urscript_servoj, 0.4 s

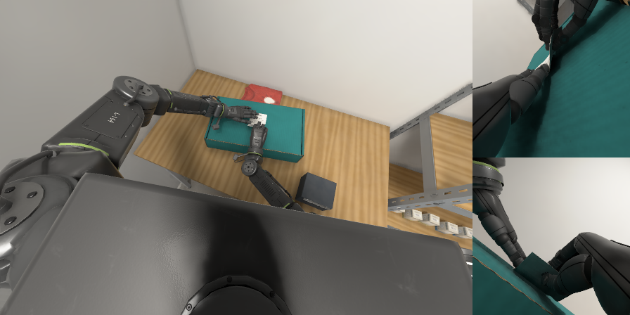R joints 7 3 -47 72 72 51 -63, 531 -3 906, 89 -2 -46, 46 -1 89, 0, tips 12 36 103, 16 43 105, 4 44 104, -10 41 101, -23 41 91. L joints 71 23 -123 57 13 24 58, 580 75 849, 17 -23 -96, -31 91 -27, 25, tips 47 -88 61, 22 -121 80, 4 -130 84, -15 -121 84, -33 -103 71. Torso joints 845. Base. Camera 112 12 1492, 40 7 -91, 18 -98 0
servoj([0.1290, 0.0467, -0.8158, 1.2649, 1.2600, 0.8927, -1.0932]) # right
rq_move(255) # right
set_thumb([0.012, 0.036, 0.103]) # right
set_index([0.016, 0.043, 0.105]) # right
set_middle([0.004, 0.044, 0.104]) # right
set_ring([-0.010, 0.041, 0.101]) # right
set_little([-0.023, 0.041, 0.091]) # right
servoj([1.2322, 0.4047, -2.1496, 0.9872, 0.2297, 0.4141, 1.0141]) # left
rq_move(174) # left
set_thumb([0.047, -0.088, 0.061]) # left
set_index([0.022, -0.121, 0.080]) # left
set_middle([0.004, -0.130, 0.084]) # left
set_ring([-0.015, -0.121, 0.084]) # left
set_little([-0.033, -0.103, 0.071]) # left
set_torso([0.845])
set_base([0.000, 0.000, 0.0000])

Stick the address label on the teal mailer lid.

servoj([0.1273, 0.0474, -0.8152, 1.2696, 1.2607, 0.8918, -1.0962]) # right
set_thumb([0.014, 0.052, 0.096]) # right
set_index([0.016, 0.029, 0.098]) # right
set_middle([0.003, 0.041, 0.102]) # right
set_ring([-0.010, 0.040, 0.100]) # right
servoj([1.2396, 0.3987, -2.1641, 0.9933, 0.2259, 0.3988, 1.0249]) # left
rq_move(178) # left
set_thumb([0.045, -0.088, 0.063]) # left
set_index([0.023, -0.122, 0.081]) # left
set_middle([0.004, -0.128, 0.087]) # left
set_ring([-0.015, -0.122, 0.080]) # left
set_little([-0.033, -0.103, 0.072]) # left
